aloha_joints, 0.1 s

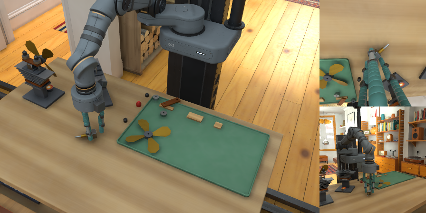R joints 61 -63 59 71 -16 59 -57, 598 -118 28, -1 0 -100, 69 -72 -1, 42. Torso joints 790. Base. Camera 1233 449 899, -67 -32 -67, -45 89 3
[1.066, -1.105, 1.027, 1.241, -0.273, 1.030, -1.002, 0.33, 0.790, 0.000, 0.000, 0.000]

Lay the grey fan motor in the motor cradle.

[1.054, -1.082, 1.033, 1.224, -0.277, 1.044, -1.005, 0.33, 0.790, 0.000, 0.000, 0.000]
